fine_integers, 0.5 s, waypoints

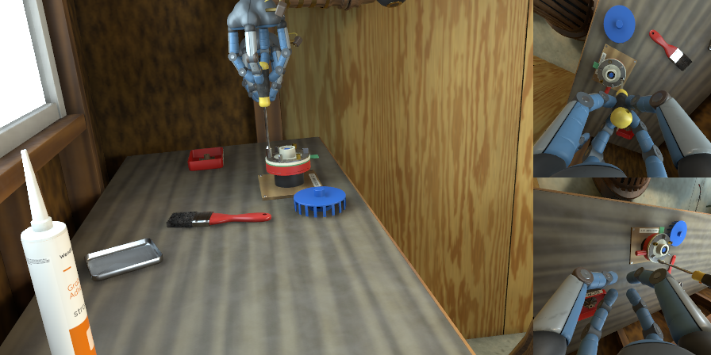R 632 -531 1145, 5 42 -90, 77 57 31, 30, tips 0 -25 179, 24 0 179, 0 25 179, -25 0 179. L 671 -320 1225, -1 0 -100, 41 91 0, 23, tips 0 22 178, 24 -4 178, -3 -21 177, -21 1 177. Base. Camera 863 868 1383, -14 -94 -32, -98 18 -9
63237,-53124,114485,-12558,-26533,-6235,2988,0,-2490,17878,2449,8,17880,39,2458,17902,-2485,-13,17856,67100,-31999,122469,-6607,-30623,2,2338,0,2181,17786,2399,-368,17809,-265,-2117,17699,-2140,70,17704,0,0,0

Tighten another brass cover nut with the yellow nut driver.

63206,-53091,114472,-12561,-26560,-6237,2929,0,-2431,17879,2411,8,17878,39,2421,17900,-2445,-13,17853,67102,-31998,122520,-6921,-30613,79,3259,0,2765,17818,2937,-309,17846,-209,-2712,17743,-2729,26,17752,-16,74,6
